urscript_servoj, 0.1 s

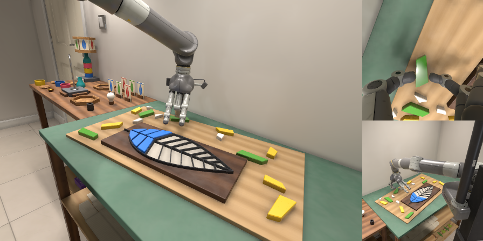R joints -62 90 -57 52 44 79 112, 603 445 40, -3 -4 -100, -48 -88 5, 29, tips 0 -28 158, 30 125 157, 0 25 160, -30 123 159. Torso joints 890. Base. Camera 356 -275 339, 31 87 -39, 95 -31 6
servoj([-1.0828, 1.5762, -0.9981, 0.9043, 0.7731, 1.3733, 1.9566])
rq_move(206)
set_thumb([0.000, -0.028, 0.158])
set_index([0.030, 0.125, 0.157])
set_middle([0.000, 0.025, 0.160])
set_ring([-0.030, 0.123, 0.159])
set_torso([0.890])
set_base([0.000, 0.000, 0.0000])

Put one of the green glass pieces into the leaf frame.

servoj([-1.0758, 1.5928, -0.9923, 0.8885, 0.7817, 1.3591, 1.9666])
rq_move(207)
set_thumb([0.000, -0.027, 0.158])
set_ring([-0.030, 0.125, 0.157])
set_base([0.000, 0.000, 0.0003])
